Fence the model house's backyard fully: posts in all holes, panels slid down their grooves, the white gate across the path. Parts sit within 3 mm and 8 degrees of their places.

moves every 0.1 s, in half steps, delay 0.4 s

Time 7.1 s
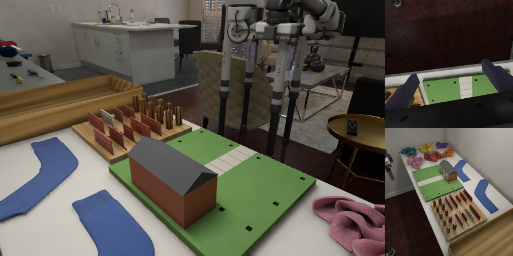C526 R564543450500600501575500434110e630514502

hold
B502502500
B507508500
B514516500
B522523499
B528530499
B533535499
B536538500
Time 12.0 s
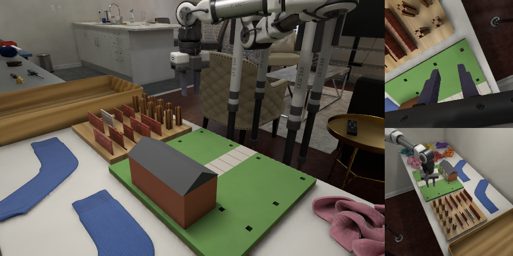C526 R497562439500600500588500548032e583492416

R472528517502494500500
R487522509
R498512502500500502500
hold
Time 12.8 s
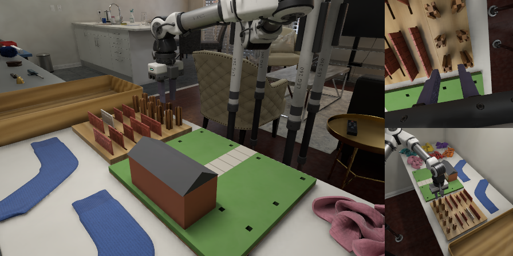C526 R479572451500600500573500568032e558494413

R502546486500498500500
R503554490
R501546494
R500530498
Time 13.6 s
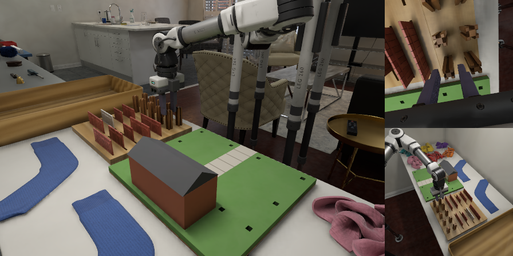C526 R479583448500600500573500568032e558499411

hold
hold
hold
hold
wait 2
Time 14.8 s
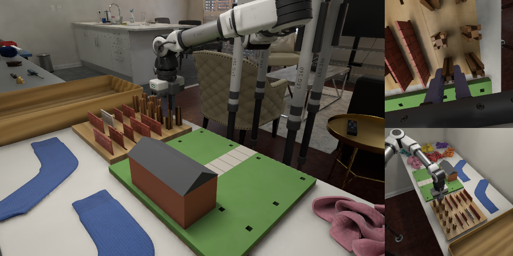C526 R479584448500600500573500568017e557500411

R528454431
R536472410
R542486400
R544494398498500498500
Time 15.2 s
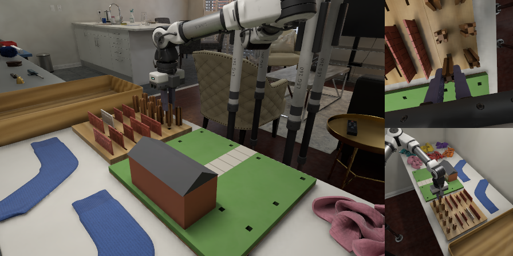C526 R480577447500600500573500568017e560496412

R544498396
R542500396
R542500396
R542500398
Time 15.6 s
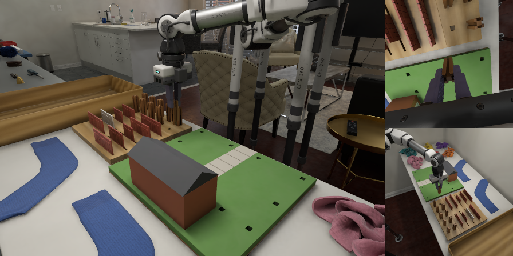C526 R487570430500600500573500568017e574495414

R542500398
R544500398
R544500398
R542498396
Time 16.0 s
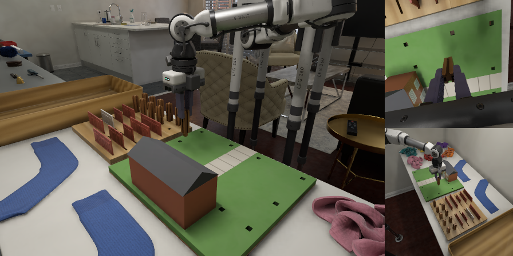C526 R496569408501600500573499568017e585497415

R542498396
R542500398
R542500398
R542500398
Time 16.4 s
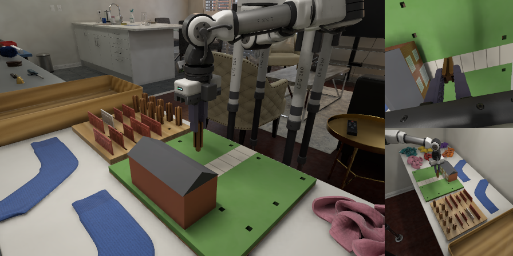C526 R504569390501600500573499568017e590500416

R544500396
R542504400
R539508404
R533518419
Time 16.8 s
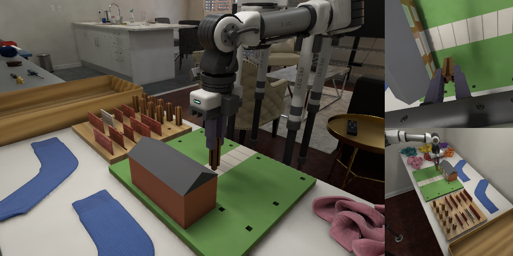C526 R515569366500600500573499568017e589503415

R525528438
R514530461
R504526480
R501516492
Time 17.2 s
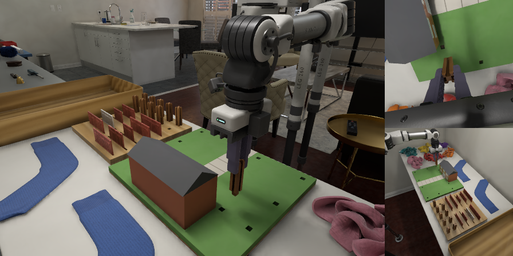C526 R524570345500600501573499568017e583508412

R500508498
hold
hold
R500500502
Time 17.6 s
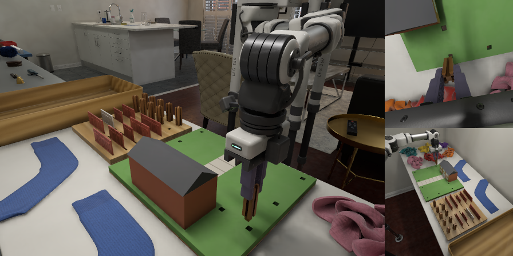C526 R528575336501600500573500568017e578512410

R502504502
R502508502
R504512502
R504512502
R504512502
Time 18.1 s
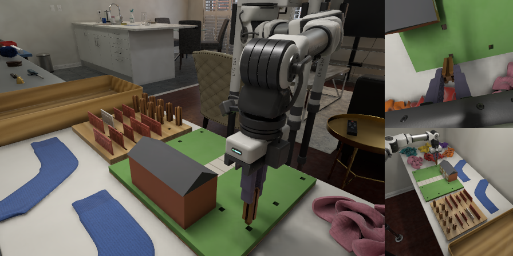C526 R528576336501600500573500568017e578513410

R504510500
R502510500502498500500
R500510500
R500512502500500500500
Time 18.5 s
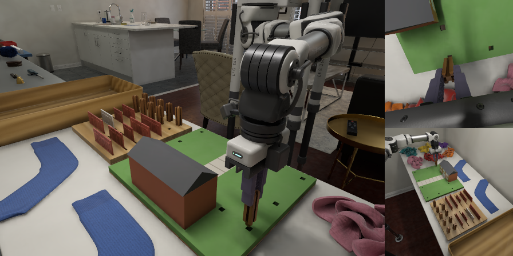C526 R528578336501600500573500568017e579514410

R500512500
R500512500
R500512500
R500512500
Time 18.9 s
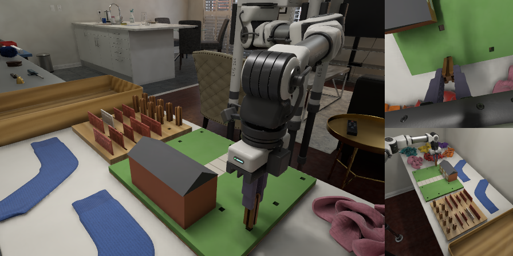C526 R529580336501600501573499569017e579515410

R500510500
hold
hold
R500500500
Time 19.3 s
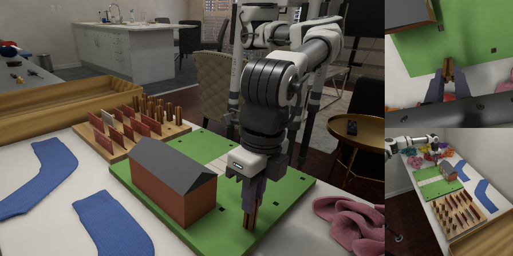C526 R529583336501600500573499569017e579516410

hold
hold
hold
hold
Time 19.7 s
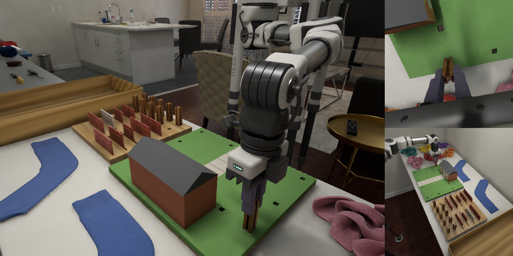C526 R529584337501600500573499569017e579516410

hold
R500502500500500500515
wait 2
R500500500
R500490500
R500474500
R497456506
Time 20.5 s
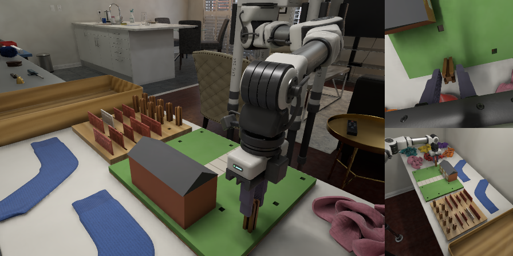C526 R529584337501600500573499569032e579516410

R494442515
R487442541
R476454572
R469472595
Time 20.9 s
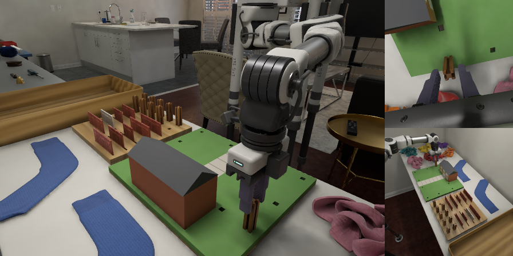C526 R529580337501600500573500569032e579515410

R466488607
R464498609
R461502610
R461502610
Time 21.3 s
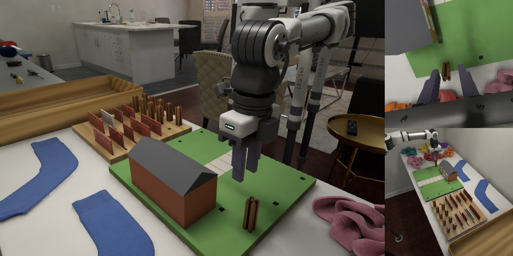C526 R525570347501600500573500569032e585508413

R464502609
R464502609
R464502609
R464502609
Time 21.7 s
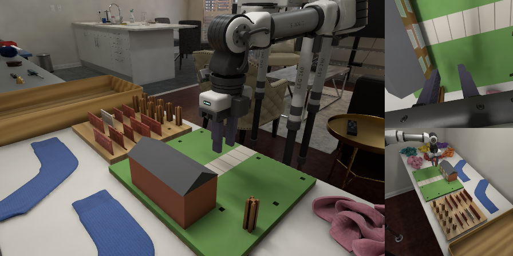C526 R517569370501600500573500569032e593503416

R464502609
R464502609
R464502609
R464502609
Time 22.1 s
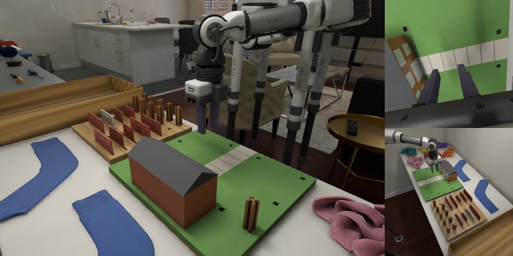C526 R509570392501600500573500569032e595500418

R466502607
R466502607
R464502609
R464502607
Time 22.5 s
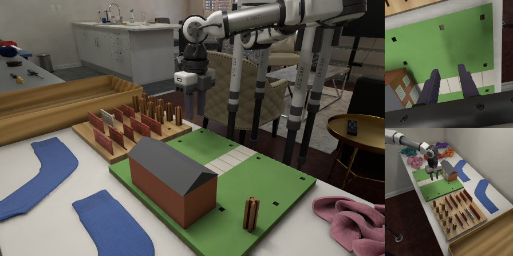C526 R502570414501600500573500569032e591496417

R466504601e431508484
R472508587e438530481
R476514570e441528485
R483520546e455516493
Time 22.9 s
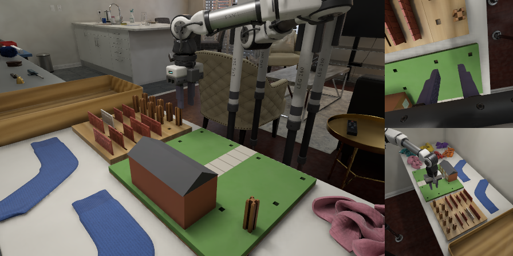C526 R494571437501600499573500569032e581494415

R491520525
R497516510
hold
hold
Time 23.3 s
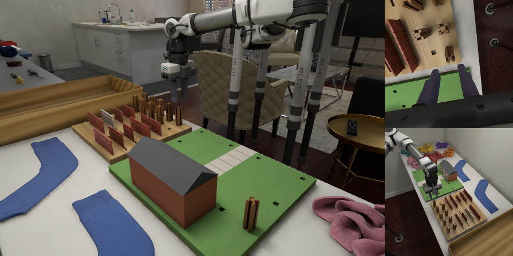C526 R488573454501600499573500569032e567497412

hold
R500512500
R500526500
R500536500
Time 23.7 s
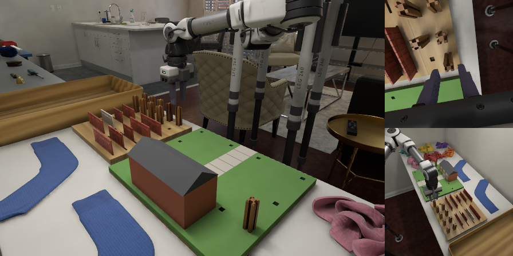C526 R487575456501600500573500569032e563498412

R500538500
R500532500
R500520500
R500510500
hold
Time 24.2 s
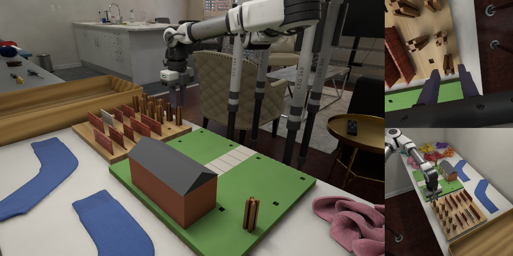C526 R487580456501600500573500569032e562500411

hold
R500498500500500502468
hold
hold
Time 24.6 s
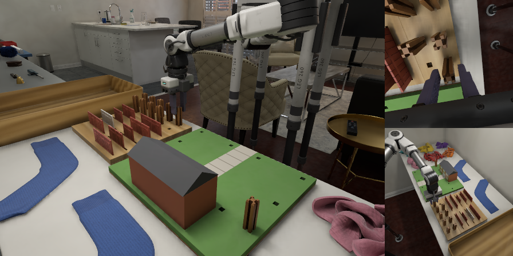C526 R487585456501600500573500569032e561503410

hold
hold
hold
R500498500
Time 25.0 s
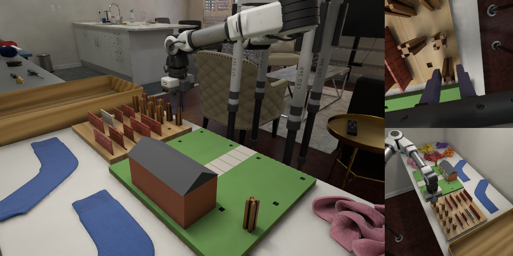C526 R487585456500600500573500569019e562503410

R500484500
R502466496
R508454487
R515450474
R530462445
R545478419
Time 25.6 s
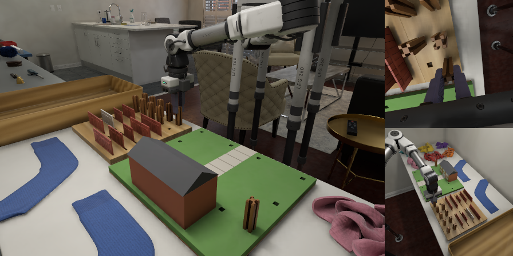C526 R487583456500600500573500569017e562502411

R555492404
R555500402
R556502400
R558502398
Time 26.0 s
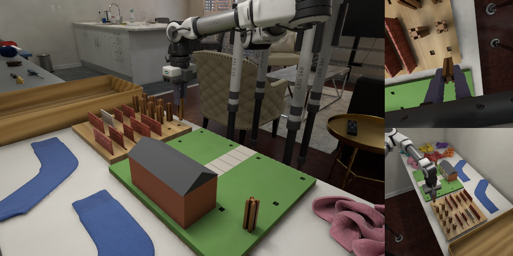C526 R491574450500600500573500569017e571498412

R558502398498500498500
R558502400
R556502400
R558502400
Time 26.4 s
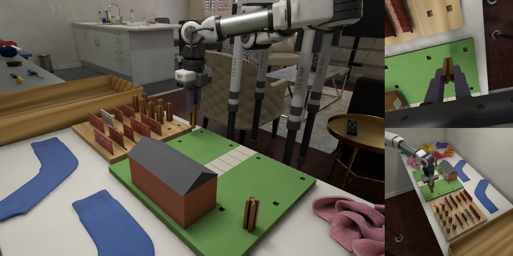C526 R502573430500600500573500569017e591499416

R558500398
R558500398
R556502400
R556502400
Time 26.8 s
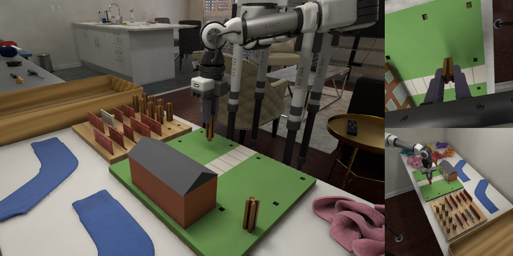C526 R515574409501600500573500569017e603501421

R556502400
R558502400
R555502402
R551504407
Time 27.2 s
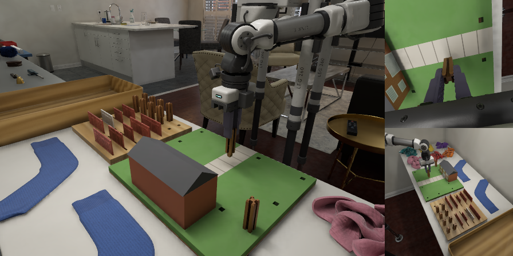C526 R527574388501600500573499569017e609504424

R543510422
R533518441
R520520466
R508520485
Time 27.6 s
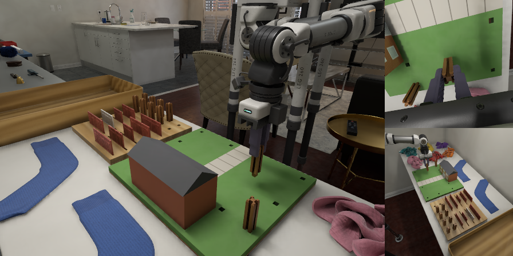C526 R539574367500600501573499569017e609507423

R501512494
hold
hold
hold
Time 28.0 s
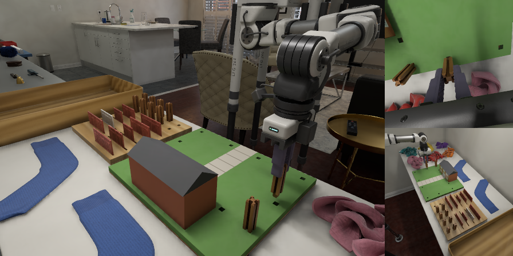C526 R547577354500600500573499569017e606510421

R500502500
R500504500502500500500
R500508502
R500510502
R500512500
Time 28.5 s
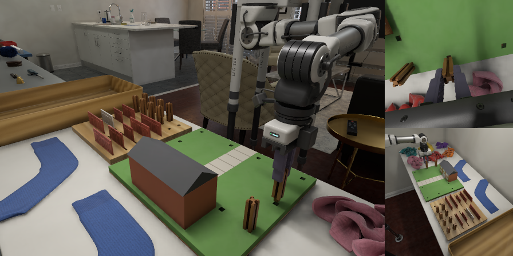C526 R547579354501600500573500569017e606511421

R500512500
R500512500
R500512500
R500510500
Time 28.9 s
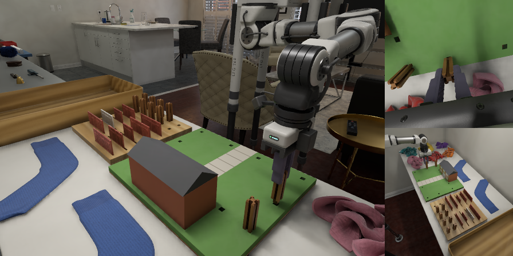C526 R547580354501600501573499569017e606512421

R500510500
R500508500
hold
hold
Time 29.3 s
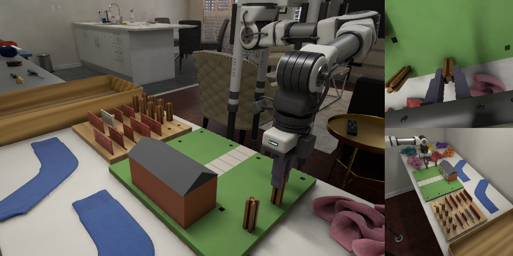C526 R547583354501600501573499569017e606513420

R500504500500500500515
hold
hold
hold
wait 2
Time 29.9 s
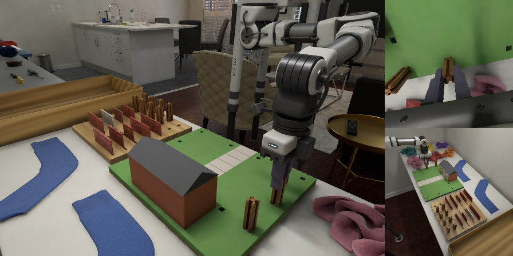C526 R547584354501600501573499569017e606514420

R500490500
R500474500
R498456504
R490446515
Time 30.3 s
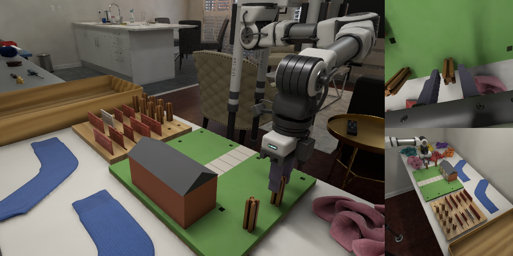C526 R547585354501600501573499569032e606514420

R474454535
R455468563
R440484584
R433492593
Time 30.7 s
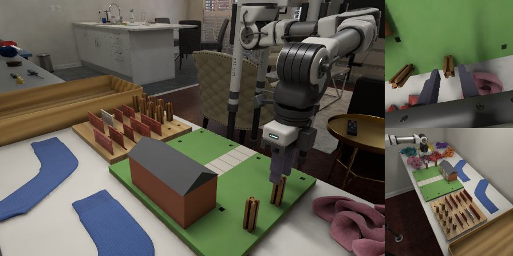C526 R547578354501600501573499569032e606512421

R431496595
R431498595
R433500595
R433500595
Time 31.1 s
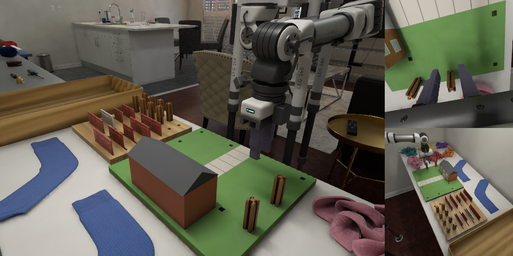C526 R537572368501600500573499569032e607506422

R433498595
R431498593
R431498593e454498479
R431498595
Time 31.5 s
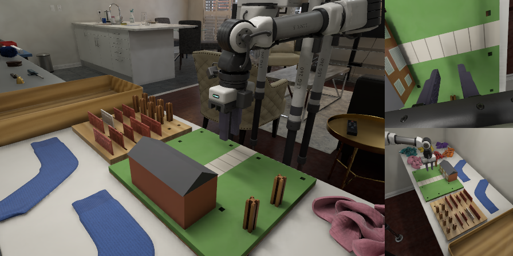C526 R522572388501600500573499569032e605503422

R433500595
R433500593
R433498593
R433498595
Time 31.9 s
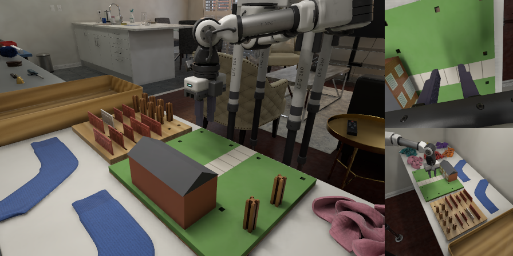C526 R508572407501600500573499569032e597501418

R433498595
R431498593
R433500591
R436500589
